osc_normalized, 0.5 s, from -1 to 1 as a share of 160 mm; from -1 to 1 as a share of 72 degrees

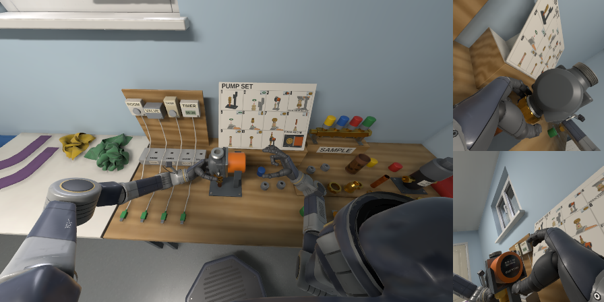R 421 -264 201, 27 96 0, 68 -19 71, 89, tips 15 -5 124, 24 99 125, 6 98 126, -10 40 66, -21 39 59. L 474 -76 135, -56 -83 0, -83 56 1, 60, tips 15 -10 125, 24 -84 126, 6 -84 126, -10 -40 66, -21 -40 60. Base. Head -14 49. Camera 109 -20 693, 64 -16 -75, -25 -97 0

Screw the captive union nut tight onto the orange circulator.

[0.000, 0.000, 0.000, 0.000, 0.000, 0.000, -0.84, 0.000, 0.000, 0.000, 0.000, 0.000, 0.000, 0.000, 0.000, 0.000, 0.000, 0.000, 0.000, 0.000, 0.000, 0.000, 0.008, 0.000, 0.003, -0.002, -0.005, 0.013, 0.18, 0.002, -0.041, 0.000, 0.000, 0.043, 0.000, 0.000, 0.016, -0.005, 0.000, 0.000, 0.000, 0.000, 0.000, 0.000, 0.000, 0.000, 0.000, 0.000, 0.000]
